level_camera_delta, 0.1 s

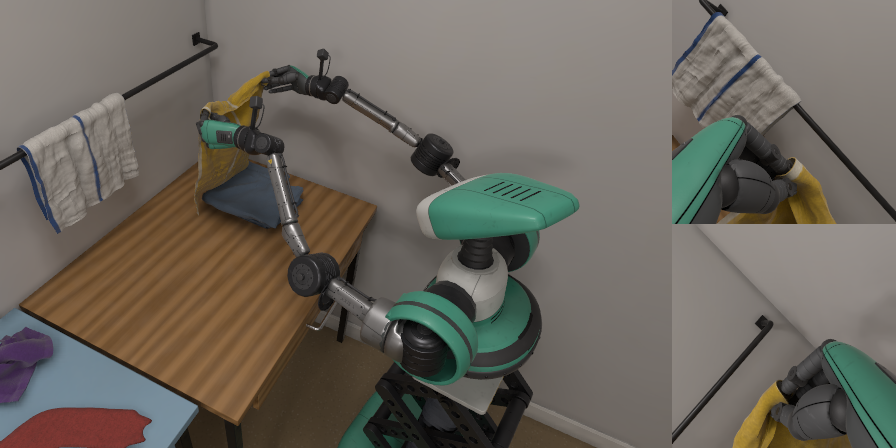R -151 663 1334, -97 17 -17, -17 2 98, 0, tips 14 42 124, 21 51 126, 2 46 125, -13 47 121, -27 49 109. L -276 670 1120, -39 14 91, 92 0 40, 0, tips 14 -42 124, 22 -50 126, 3 -47 126, -12 -47 122, -28 -49 109. Base. Camera 1952, 6 67 74, 100 -9 0

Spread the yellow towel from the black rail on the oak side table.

R508470496500500502500t505532482i498481491m503491495r500500500l500500500 L509470496502500501500t506464481i497521490m502511494r500500500l500500500 B500500500
